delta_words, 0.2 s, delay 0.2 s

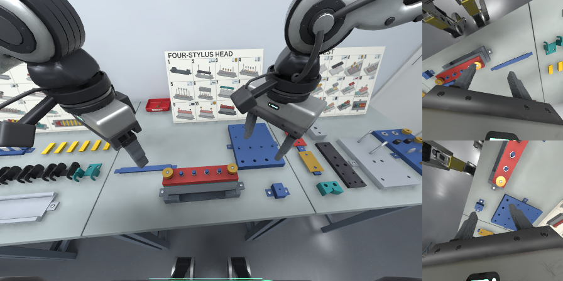R 114 232 202, 0 100 0, -67 0 74, 70. L -170 232 177, 0 100 0, -84 0 54, 70. Base. Head 0 48. Camera 1310, 0 74 67, 100 0 0

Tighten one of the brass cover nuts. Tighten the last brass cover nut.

R right 27 up 19 away 3 ccw 7 L left 27 up 20 near 2 ccw 6 B500500500 E501500
